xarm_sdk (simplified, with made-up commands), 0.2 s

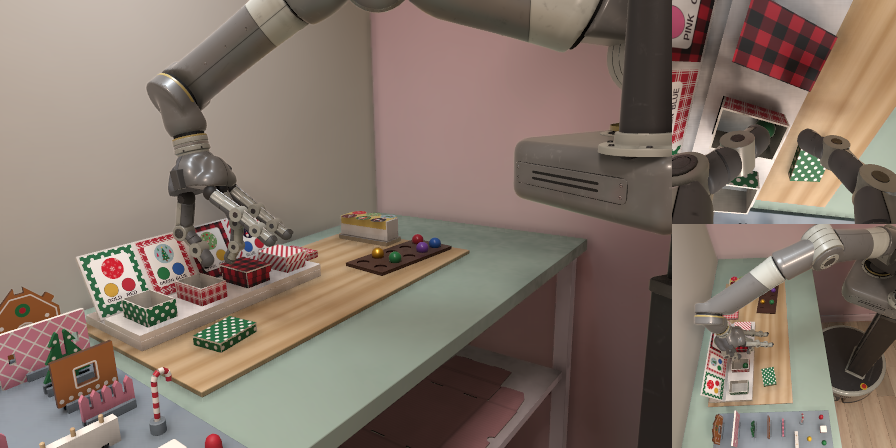R 424 567 111, -18 -11 -98, -61 -77 20, 24, tips 0 -25 176, 30 123 158, 0 22 178, -30 124 157. Base. Camera -497 637 371, 93 -29 -24, -31 -95 -5
arm.set_servo_cartesian([423.6, 567.2, 111.3, 168.6, 3.8, -39.2])
arm.set_gripper_position(135)
arm.move_thumb(0.0, -25.1, 176.2)
arm.move_index(30.3, 123.1, 158.5)
arm.move_middle(0.0, 22.5, 178.2)
arm.move_ring(-30.3, 124.5, 157.1)
base.move(0.0, 0.0, 0.0)

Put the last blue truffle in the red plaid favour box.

arm.set_servo_cartesian([436.4, 517.9, 110.0, 170.2, 3.9, -38.1])
arm.set_gripper_position(136)
arm.move_thumb(0.0, -25.3, 176.1)
arm.move_index(30.3, 125.1, 156.5)
arm.move_middle(0.0, 22.5, 178.1)
arm.move_ring(-30.3, 124.3, 157.2)
